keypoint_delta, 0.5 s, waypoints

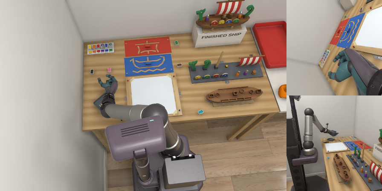R -259 1156 654, -65 19 73, 75 33 58, 23, tips 15 20 124, 16 72 125, 6 44 74, -10 40 66, -21 39 60. Base. Camera 1283, -3 91 42, 100 3 0

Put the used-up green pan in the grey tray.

R509496711473571389441556408t500501500i500501500m500500501r500500501l501500499 B500500500
